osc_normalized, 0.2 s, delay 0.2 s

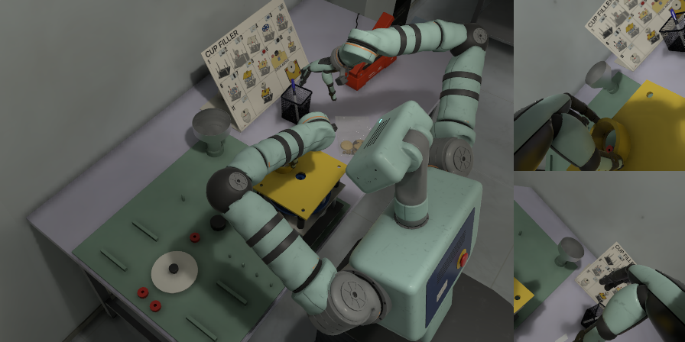R 475 -240 1096, 0 0 -100, 100 0 0, 81, tips 13 -10 103, 18 89 104, 3 90 105. L 461 -72 978, -1 0 -100, -100 0 1, 32, tips 12 -8 105, 12 -68 105, 5 -38 52. Base. Camera -29 643 1993, 40 -49 -78, -78 -62 -1

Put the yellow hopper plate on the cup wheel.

[0.000, 0.000, 0.000, 0.000, 0.000, 0.000, -1.00, 0.000, 0.000, 0.000, 0.000, 0.000, 0.000, 0.000, 0.000, 0.000, 0.000, -0.002, -0.027, 0.000, 0.000, 0.000, 0.56, 0.000, 0.000, 0.000, 0.000, 0.000, 0.000, 0.000, 0.000, 0.000, 0.000, 0.000, 0.000]
